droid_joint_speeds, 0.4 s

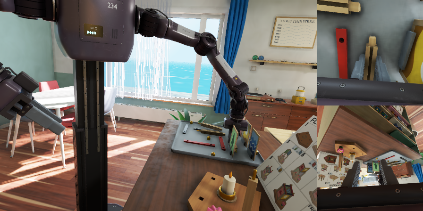R joints 76 75 -92 109 -50 28 39, 428 -189 272, 0 71 -71, -100 0 0, 41. L joints 62 69 -121 53 -35 21 43, 336 634 22, 0 0 -100, 71 70 0, 19. Torso joints 940. Base. Camera 849 -213 422, -80 55 -25, 55 83 7

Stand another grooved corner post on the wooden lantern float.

[0.08, 0.06, 0.08, 0.08, -0.11, 0.04, 0.07, 0.63, 0.45, 0.38, 0.06, 0.42, -0.46, -0.23, -0.25, 0.92, 0.000, 0.000, 0.000, 0.000]
